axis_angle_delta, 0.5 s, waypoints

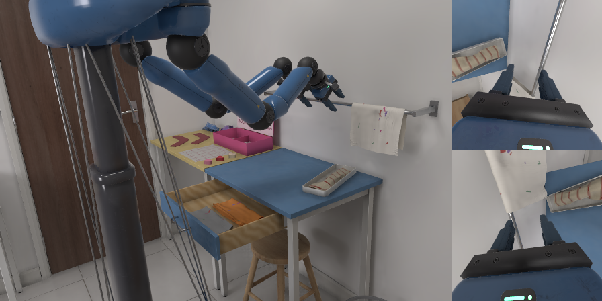R 794 -69 1158, 72 1 -69, -69 -1 -72, 54. L 794 70 1158, 72 0 -69, 69 0 72, 52. Base. Camera -354 -1116 1431, 48 83 -29, 85 -52 -7

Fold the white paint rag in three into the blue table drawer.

right position: 0.0 -0.1 0.0
left position: 0.0 -0.1 0.0; rotation: 0.88 0.47 0.06 0.1
base: 3.2 -13.3 -0.1
